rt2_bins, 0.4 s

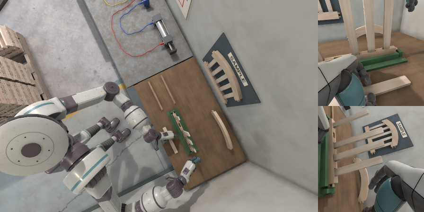R 445 -699 193, 44 -51 -74, 89 39 26, 49, tips 22 22 153, 29 92 155, 6 92 154. L 433 -471 4, -16 -42 -89, -94 35 0, 10, tips 24 -35 133, 27 -78 135, 9 -54 88. Base. Camera 514 -264 1407, 4 4 -100, 68 -73 0

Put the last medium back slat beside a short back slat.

0 176 103 127 176 142 99 157 128 128 128 128 130 128 128 129 128 128 128 139 129 124 125 255 127 125 127 128 130 128 128 127 125 128 128 128
